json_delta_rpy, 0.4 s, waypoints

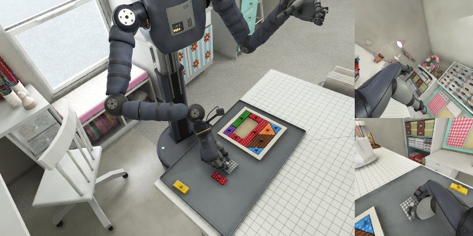R 620 -146 30, 43 43 -79, 70 -71 0, 10, tips 15 29 124, 16 66 125, 6 43 74, -10 40 66, -22 39 59. L 510 222 433, 31 -95 5, -91 -31 -29, 96, tips 15 12 123, 21 -106 124, 4 -106 125, -13 -107 122, -28 -104 102. Camera 957 -444 794, -63 26 -74, 51 85 -14

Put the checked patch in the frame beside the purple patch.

{"right": {"position": {"x": -0.3, "y": 0.2, "z": -4.5}, "rotation": {"roll": 0.0, "pitch": -0.1, "yaw": 0.0}, "grip": 0.01, "thumb": {"thumb_x": -0.3, "thumb_y": 6.1, "thumb_z": 0.0}, "index": {"index_x": 0.1, "index_y": -7.0, "index_z": 0.1}, "middle": {"middle_x": -0.1, "middle_y": 0.1, "middle_z": 0.3}, "ring": {"ring_x": 0.0, "ring_y": -0.1, "ring_z": 0.0}, "little": {"little_x": 0.1, "little_y": 0.3, "little_z": -0.3}}, "left": {"position": {"x": 0.1, "y": -0.1, "z": 0.0}, "rotation": {"roll": 0.1, "pitch": 0.0, "yaw": 0.0}}}
